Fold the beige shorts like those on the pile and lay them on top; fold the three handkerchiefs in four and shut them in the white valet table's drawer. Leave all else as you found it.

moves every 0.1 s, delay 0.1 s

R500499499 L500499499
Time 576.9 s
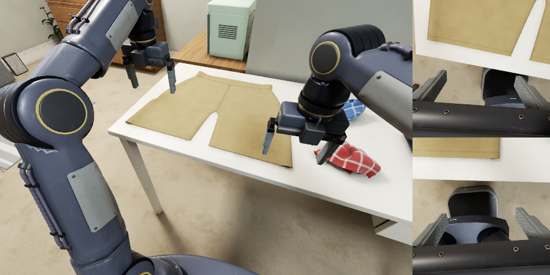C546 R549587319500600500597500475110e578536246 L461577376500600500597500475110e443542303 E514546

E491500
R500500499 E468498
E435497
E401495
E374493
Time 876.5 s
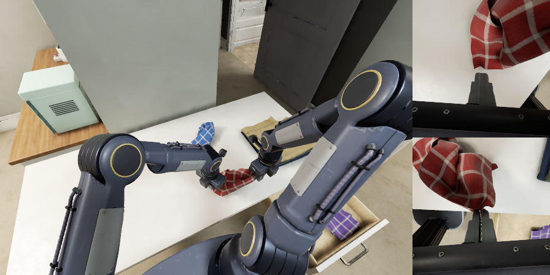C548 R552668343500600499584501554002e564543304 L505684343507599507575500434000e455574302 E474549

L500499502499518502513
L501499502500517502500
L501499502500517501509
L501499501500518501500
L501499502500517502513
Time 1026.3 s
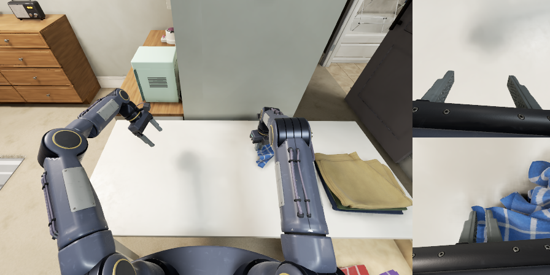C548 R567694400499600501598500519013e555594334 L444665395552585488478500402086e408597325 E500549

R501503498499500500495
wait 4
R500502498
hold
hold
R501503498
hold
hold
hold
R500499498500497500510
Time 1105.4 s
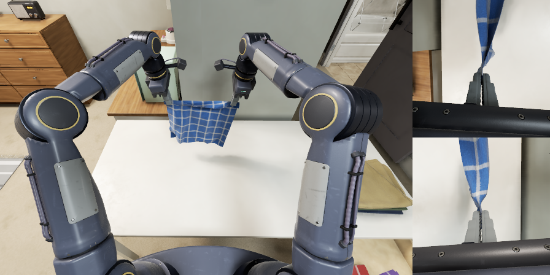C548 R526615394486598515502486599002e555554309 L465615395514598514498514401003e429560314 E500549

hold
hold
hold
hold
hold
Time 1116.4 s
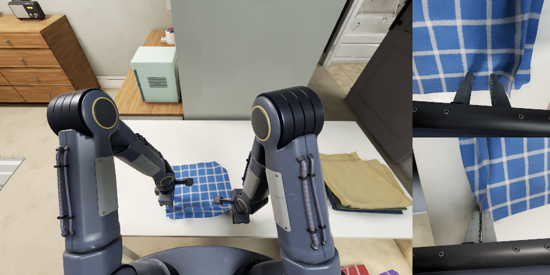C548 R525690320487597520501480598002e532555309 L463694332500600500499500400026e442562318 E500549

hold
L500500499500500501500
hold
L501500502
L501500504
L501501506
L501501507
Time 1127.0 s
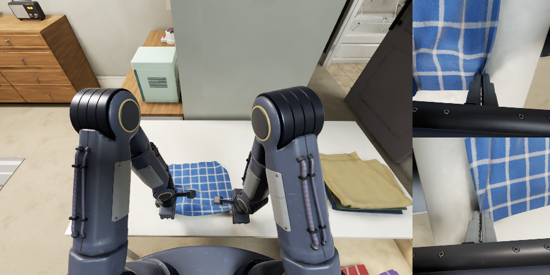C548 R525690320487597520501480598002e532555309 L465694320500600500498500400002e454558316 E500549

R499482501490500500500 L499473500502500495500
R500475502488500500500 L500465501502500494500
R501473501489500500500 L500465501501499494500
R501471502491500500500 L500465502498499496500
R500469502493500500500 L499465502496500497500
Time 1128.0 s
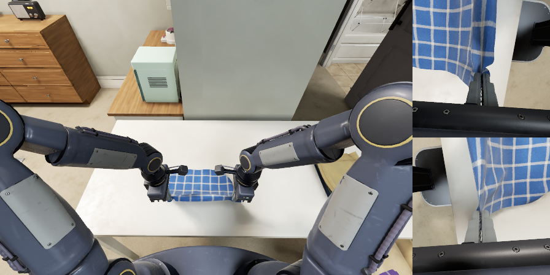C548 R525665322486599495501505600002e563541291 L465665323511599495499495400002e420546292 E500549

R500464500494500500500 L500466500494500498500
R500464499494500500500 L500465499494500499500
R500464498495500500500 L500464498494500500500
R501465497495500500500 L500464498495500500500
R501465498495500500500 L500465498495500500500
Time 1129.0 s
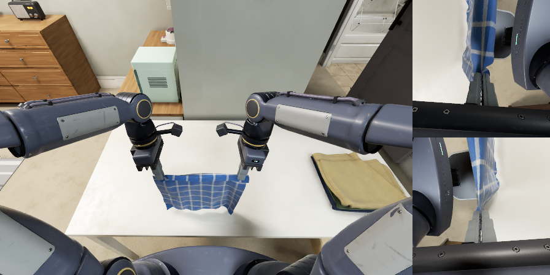C548 R525625322486596476502525597002e570536274 L465626322514596475499475403002e419540275 E500549

R500493498
L500499499499500500500
hold
hold
hold
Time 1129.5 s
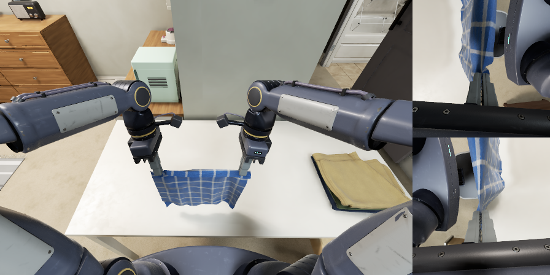C548 R525620321486595473502527596002e570536273 L465620322513595472499472404002e419539275 E500549

hold
hold
R500500499
hold
hold
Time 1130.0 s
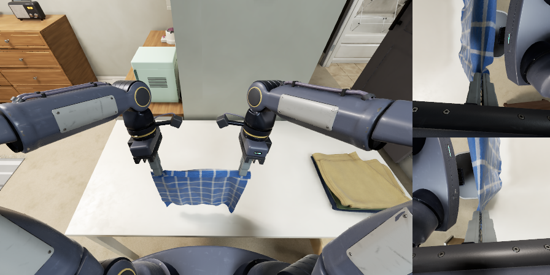C548 R525620321486595473502527596002e570536273 L465620322513595472499472404002e419539275 E500549

hold
hold
hold
R500500499499500500500
hold
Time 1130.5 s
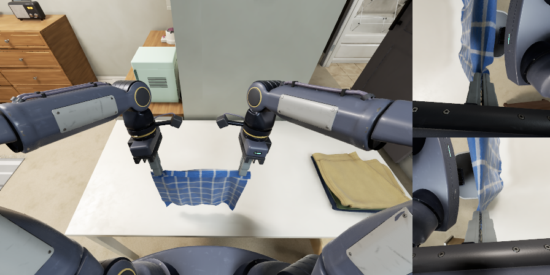C548 R525620321486595473502527596002e570536273 L465620322513595472499472404002e419539275 E500549

hold
hold
hold
hold
hold
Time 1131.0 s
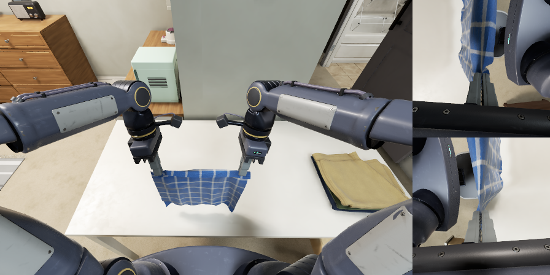C548 R525620321486595473502528596002e570536274 L465620322513595472499472404002e419539275 E500549

hold
R501501499 L500501499
R501511502 L500511502
R501522505 L499521506
R501525509 L499525509
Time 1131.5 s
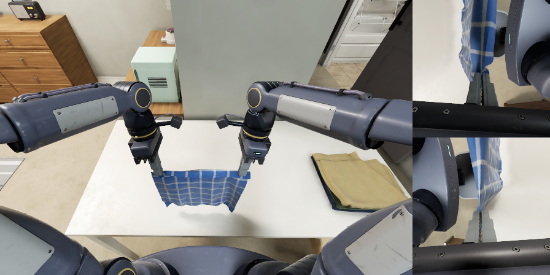C548 R525621321486595473502528596002e569537275 L465621322513595472499472404002e419540276 E500549

R501524511500500501500 L500523511
R501520514 L500519514501501500500
R501518517501500500500 L500517518
R501515521e489506520 L500516521502500500500
R500515523 L500515523
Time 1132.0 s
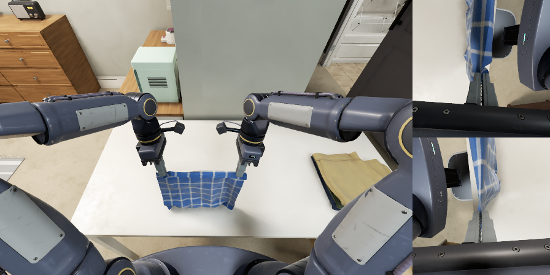C548 R525634329485595472501528596002e566539285 L465634330513595472498472404002e419544287 E500549

R500515524502500500500 L499514524502500500500
R501515524 L500514524502500500500
R501514523503500500500 L500515522502500500500
R501515523503500500500 L500516522503500500500
R501515521503500500500 L500515522503500500500
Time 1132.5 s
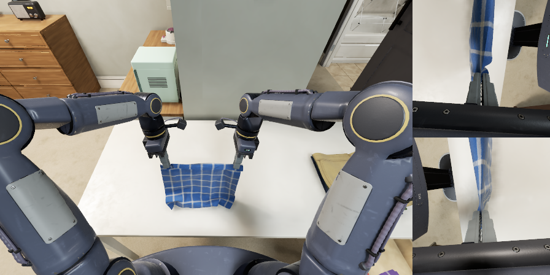C548 R525643342485596475501526597002e562544296 L465642343514596475498475403002e420550298 E500549

R501516522503500500500 L500515523503500500500
R501516523503500500500 L500515523503500500500
R501516523503500500500 L500516523503500501500
R501516522503500499500 L500516522503500501500
R501516522503500499500 L500516522504500500500
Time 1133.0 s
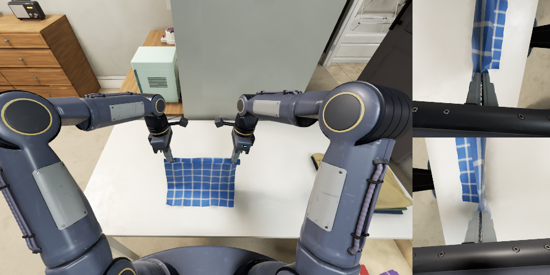C548 R526651354485597479501521598002e560551305 L466651355514597480498480402002e422557307 E500549

R500516521504500500500 L500516521504500500500
R500517521504500500500 L500517521504500500500
R501518521504500500500 L500517522504500500500
R501518522504500500500 L499517522504500500500
R500517522504500500500 L500517522504500500500
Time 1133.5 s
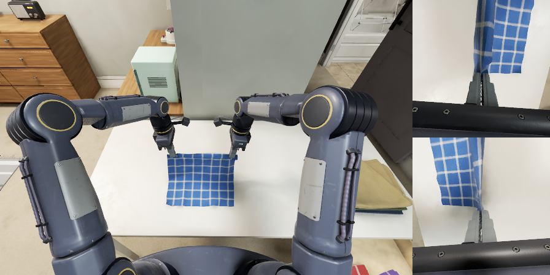C548 R526661366486598485501515599002e557558314 L466660367514598486498486401002e424564315 E500549

R501515523504500500500 L500515523504500500500
R501514523505500500500 L500514523504500500500
R501512523505500500500 L500512523504500500500
R500509525504501500500 L500509525505500500500
R500507525504501500500 L500506525505499500500
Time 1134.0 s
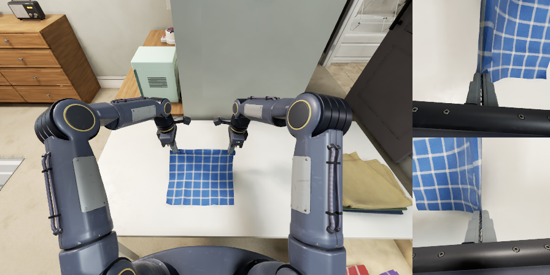C549 R526668377486599491501509600002e555567321 L466668378514599491498491400002e427573322 E500549

R501504515503500500500 L500503515
L500501504
L500499499501500501500
R500499499
hold
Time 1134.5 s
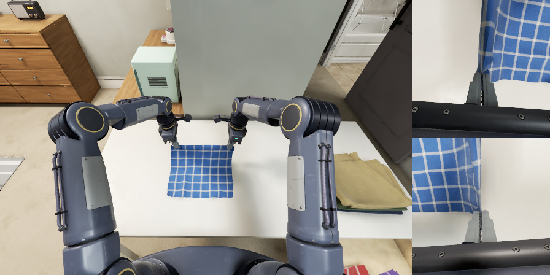C549 R526671385485599496501505600002e555571324 L466671386514599496499496400002e428576325 E500549

hold
hold
R500498490502500500500 L499499490501501500500
R500497481503500499500 L498499481502501500500
R499497476504500499500 L498498475503500500500
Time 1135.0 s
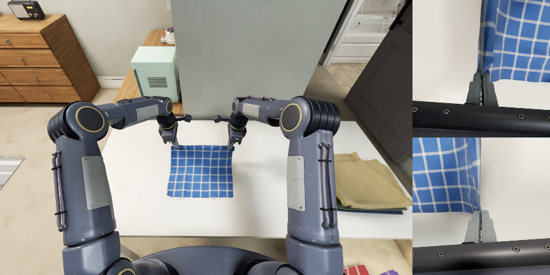C549 R526671384485599496501504600002e555570323 L466671385514599497498497400002e428575324 E500549

R500498477503500500500 L498499476503500500500
R500499477503500500500 L498500477503500500500
R500499478503500500500 L498500478503500500500
R499500478504500499500 L498500478503500500500
R500502479504500499500 L498501478503500500500
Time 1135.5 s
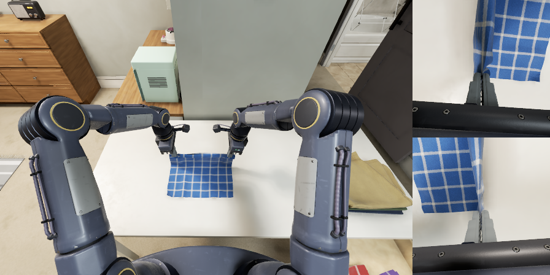C548 R525671372486599503502498600002e556561316 L465671373514599502498503400002e424566317 E500549

R500504479504500500500 L498504479504500500500
R500507480503500500500 L498507479504500500500
R500510480503500500500 L498509480504500500500
R499511480504500500500 L498511480504500501500
R499512479504500499500 L498512480503500501500
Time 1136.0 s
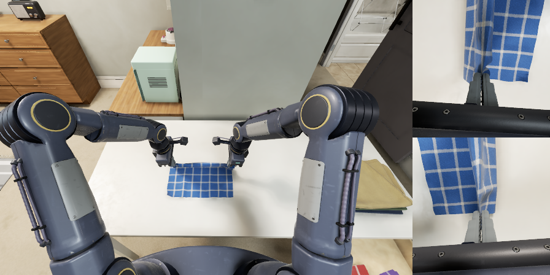C548 R525674362486599509501491600002e556556312 L464674363515599509498509400002e423561312 E500549

R500513481504500499500 L498512481503500500500
R500513481504500500500 L498513481504500500500
R500513481504500500500 L498513481504500500500
R501513482504500499500 L498513482504500501500
R501514483503500499500 L499514483504500501500
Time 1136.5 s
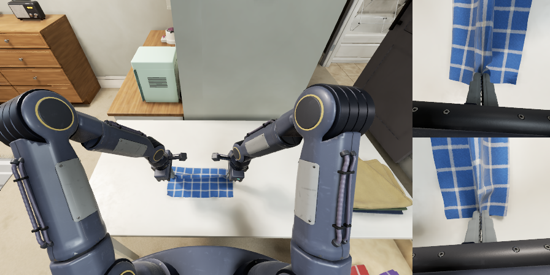C548 R524680352486598516501484599002e551554310 L463681353515598515498516401002e426558311 E500549

R501515483503500500500 L499515483504500501500
R501516483504500500500 L499515483503500500500
R500516483504500500500 L499516483503500500500
R500516485504501499500 L498516485504500501500
R501510491 L499509491503500501500
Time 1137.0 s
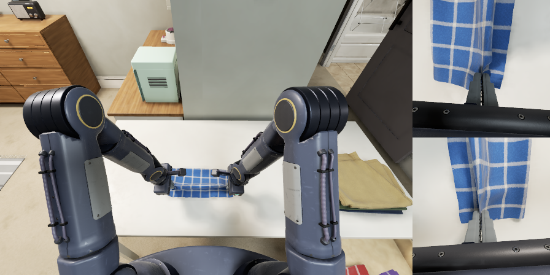C548 R523688344486596522501478597002e543556312 L463688344515597521498522402002e441557314 E500549

R501504496 L499503496
hold
R501500499
L499499500
R501501499 L500500500
R500504499499499500500 L500502500500499501500
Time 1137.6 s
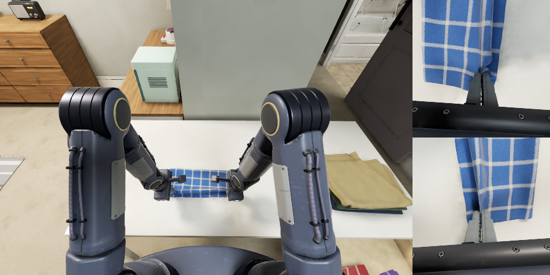C548 R523691341487596525502475597002e538558313 L463691342515596524498524403002e451558315 E500549

R500505498499499500514 L500503500500499501514
R501503498500500500500 L501502499
R501501496500500500524 L500501496500500500524
R500499494500500500500 L500499494
R499498493500500500506 L500498493500500500527
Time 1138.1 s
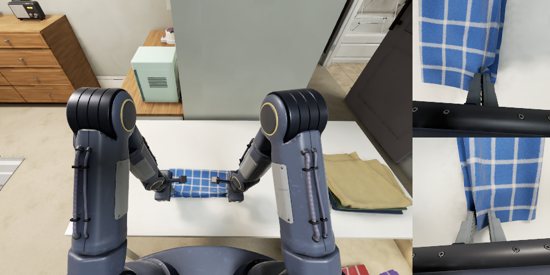C548 R523693341486596524501476597020e538559314 L463692342514596524499524403002e453558315 E500549

R499497494 L500498493
R500496494 L501497493
R500495492 L501495492
R500493490499500500504 L501493489499500500504
R500490489496500500500 L501490488496500500500
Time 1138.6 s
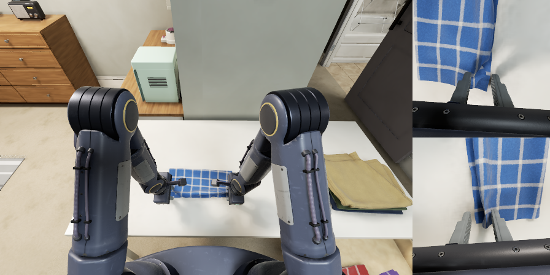C548 R523691337486596524501476597032e537557312 L463691338514596523499524403032e455557314 E500549

R500487491493500500504 L501487491493500500504
R500483493491500500500 L499483494491500500500
R500478496490500500500 L499478498490500501500
R500473500489500500500e528488487 L499473501490500501500
R500470505490500500500 L501469504490500500500e457502484
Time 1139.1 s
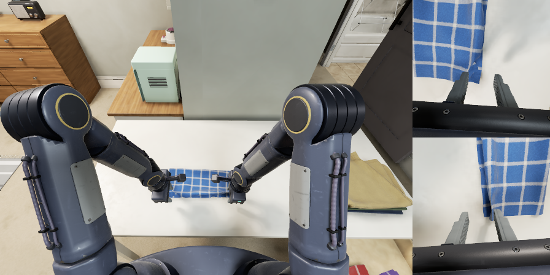C548 R523683333486598511501489599040e548551307 L463683335513598511499511401040e432553308 E500549

R499466509493500500500 L501466508492500499500
R500472508495500500500 L501472507495500499500
R501486503 L502486503
L501497500
hold
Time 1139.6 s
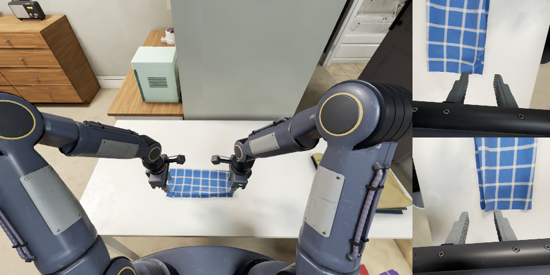C548 R523670337486599500501501600040e556546301 L463670338513599500499500400040e419552301 E500549

R500500499
R497500500500504500500 L497499499
R492500502500510499500 L492497499
R488500504500514499503 L487496500500499501500
R487500504500516499500 L485495499500498501500
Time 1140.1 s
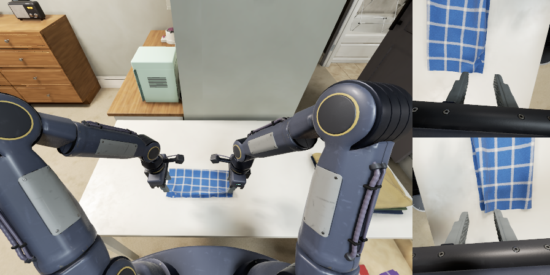C548 R522670337487599500508501600040e553546301 L461669338513599500499500400040e418552300 E500549

R488501504500516499500 L486495499
R488501505500516499500 L486495499500499500500
R487501505500516499504 L486495499
R488501504500516499500 L486495499500498501500
R488501504500516499505 L486495499
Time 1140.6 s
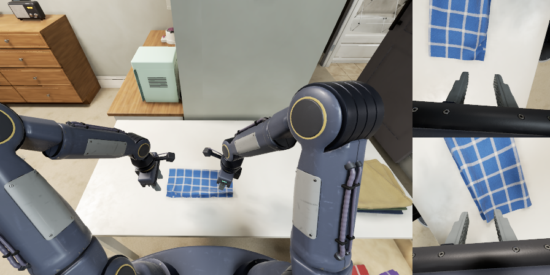C548 R515671340489599503536501593040e544547301 L454667338513599500501500400040e415551296 E500549

R489501505500516499500 L485496499500498501500
R490502504499515499500 L486496499
R490502504499515499500 L486495498500499501500
R490503505500516499500 L486495498500499501500
R489503505500516499500 L486495498500498500500
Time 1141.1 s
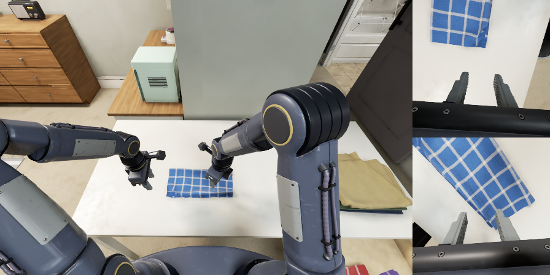C548 R509672343493600505562501579045e533548301 L446665338511599500504500400040e412549291 E500549

R490503504500516499503 L487495498500498500500
R490502505500516499500 L487495498
R491503505500516499500 L487496498500499501500
R490504505499516500500 L486496498500498501500
R490504505499515500500 L486496497500498501500
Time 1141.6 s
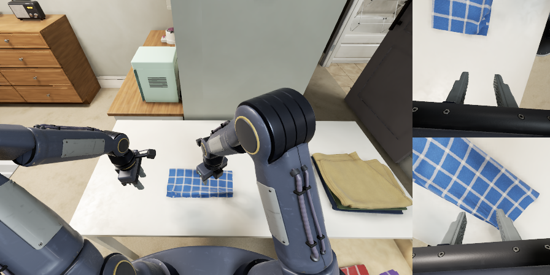C548 R503674346496600506582499557048e523551301 L439663337511599501507500400040e411548287 E500549

R489505506499515500500 L486495497500497501500
R490506505499516500500 L486496497
R490507506499516500500 L486496496500498501500
R490508506499516500503 L486496496500497501500
R491510505499516500500 L487495496
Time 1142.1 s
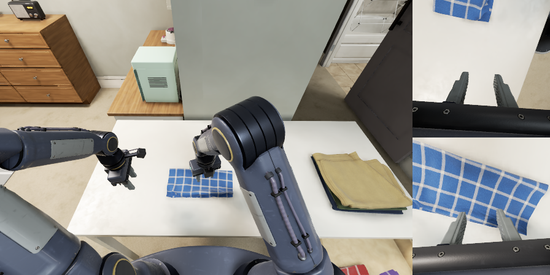C548 R498677350498600505595500531048e515556302 L431661336510600501511500401040e409547283 E500549

R493512504499516500500 L487495497500498500500
R495513503499515500500 L487495497500498500500
R496518503499514500500 L487495498500498501500
R497525502499511500500 L488494498
R499523500500507500500 L491494499
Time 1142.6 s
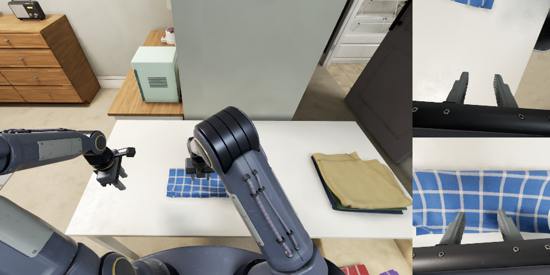C548 R494684352500600502600500503051e507564304 L423659335509600501515500401040e409546279 E500549

R500512499
hold
hold
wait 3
R501498500
hold
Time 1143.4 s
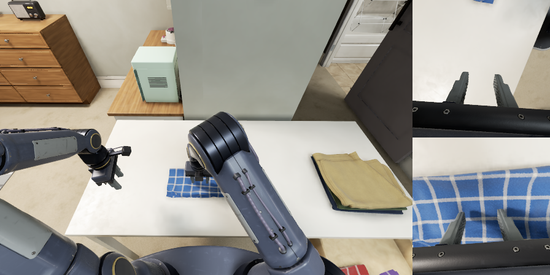C548 R493691353500600502600500497051e505568307 L421658335508600501515500401040e409545278 E500549

hold
R501500499
hold
R501501498
R502503498
R502504498e496505501
R501504499
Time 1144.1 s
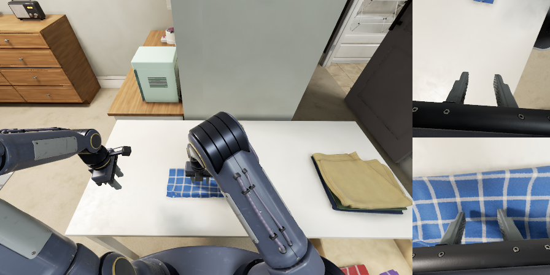C548 R493691353500600502600500497051e505569307 L421658335508600501515500401040e409545278 E500549

R500504499
R501504499
R501504499
R501504499
R501504499
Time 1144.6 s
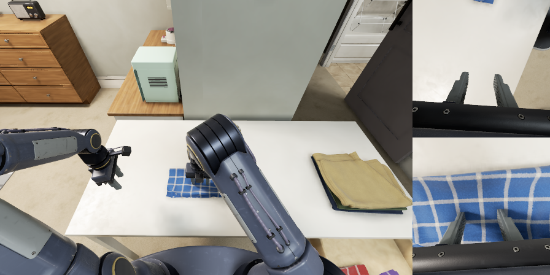C548 R493694352500600502600500497051e504570307 L421658335508600501515500401040e409545278 E500549

R501504499
R501499499
hold
hold
hold
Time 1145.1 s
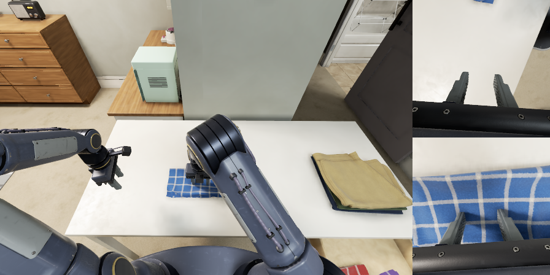C548 R493694352500600502600500497051e504571308 L421658335508600501515500401040e409545278 E500549

hold
hold
R501500500
R501501500
R501503499
R501504499
hold
R501503499
R501503499500500500495
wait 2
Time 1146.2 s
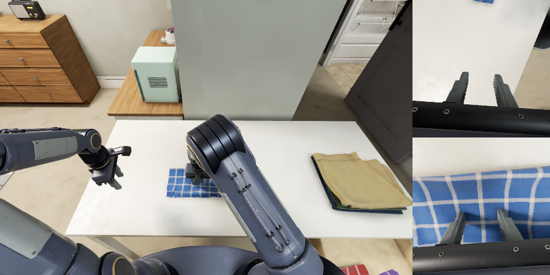C548 R493694353500600502600500497051e504571308 L421658335508600501515500401040e409545278 E500549

hold
hold
hold
R501503499500500500496
hold
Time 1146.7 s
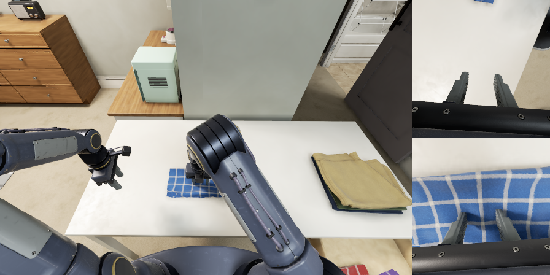C548 R493694353500600502600500497043e504571308 L421658335508600501515500401040e409545278 E500549

R501503499500500500496
hold
R501503499500500500496
hold
R501503498500500500495
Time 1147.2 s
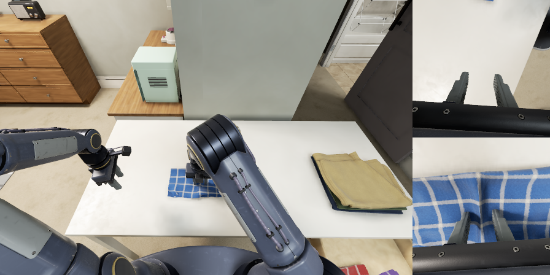C548 R493694353500600502600500497035e504571308 L421658335508600501515500401040e409545278 E500549

hold
R501503498500500500496
hold
R501503498500500500496
hold
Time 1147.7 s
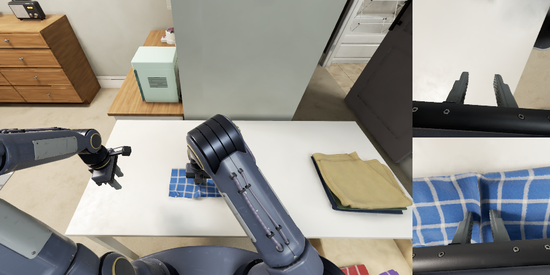C548 R493694353500600502600500497023e504571308 L421658335508600501515500401040e409545278 E500549

R501504498500500500495
hold
R502503499500500500496
hold
R501503498500500500492
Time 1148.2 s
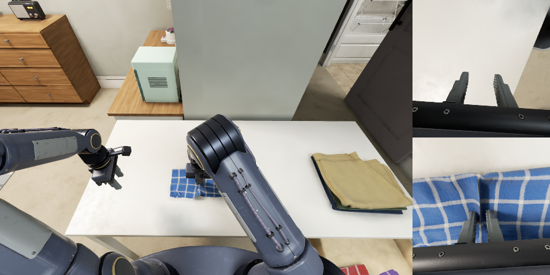C548 R493694353500600502600500497015e504571308 L421658335508600501515500401040e409545278 E500549

R501503498500500500492
hold
hold
hold
hold
hold
R502504498
hold
R502503498
hold
hold
hold
hold
hold
R501504498
hold
R502503498
hold
hold
hold
hold
hold
R501504498
hold
R502503498
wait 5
R501504498
hold
hold
R502503498
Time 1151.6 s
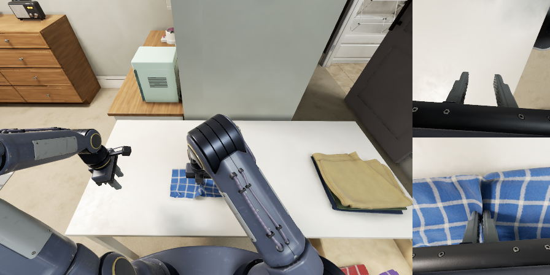C548 R493694353500600502600500497006e504571309 L421658335508600501515500401040e409545278 E500549

hold
hold
hold
hold
hold
hold
R501504498
hold
R502503498
hold
hold
hold
hold
hold
R501504498
hold
R502503498
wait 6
R501504498
hold
R502503498
hold
R501501498
R501500498
R501497499
R501494499
